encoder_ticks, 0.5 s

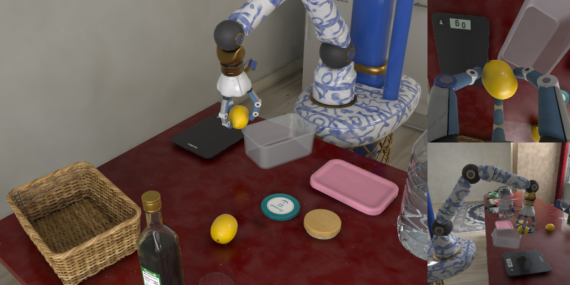R joints 2 29 0 81 -4 79 -66, 529 -31 137, -16 -6 -98, 41 90 -13, 60, tips 0 -40 146, 32 19 147, -32 19 147. Torso joints 523. Camera 1421 749 786, -61 -60 -53, -68 73 -5
2066,2374,2046,2975,2003,2948,1297,60,0,-40,146,32,19,147,-32,19,147,523

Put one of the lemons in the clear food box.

1985,2264,2085,3162,2008,2946,1383,46,0,-28,144,17,10,142,-18,10,142,523
